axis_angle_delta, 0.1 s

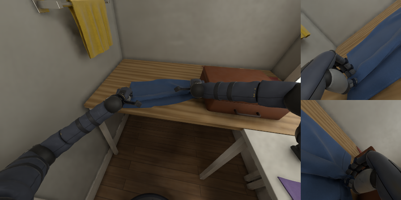R 741 -214 835, 38 -23 -90, 91 -8 41, 7, tips 16 37 124, 21 59 125, 4 59 125, -12 59 121, -28 61 109. L 626 182 831, 44 0 -90, -90 -1 -44, 8, tips 16 -36 124, 21 -59 125, 4 -59 125, -12 -59 122, -27 -59 109. Base. Head 6 43. Camera 133 8 1296, 73 7 -68, 10 -100 0

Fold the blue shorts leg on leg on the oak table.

right position: 0.0 0.0 0.0; gripper: 1.2; thumb: -0.1 -0.3 0.1; index: 0.0 0.0 0.0; middle: 0.0 0.1 0.0; ring: 0.0 0.1 0.1; little: 0.0 0.1 0.0
left gripper: 1.2; thumb: -0.1 0.3 0.1; index: 0.0 -0.1 0.0; middle: 0.0 -0.1 0.0; ring: 0.0 -0.1 0.0; little: 0.0 -0.3 0.0
base: 0.0 0.0 0.0
